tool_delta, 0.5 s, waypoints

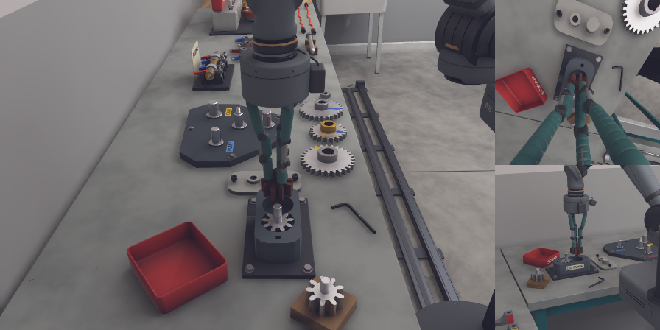R 28 396 600, 0 100 0, 54 0 84, 13. Camera 520, -3 54 84, 100 5 0

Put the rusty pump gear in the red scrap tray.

R513471478512510499487
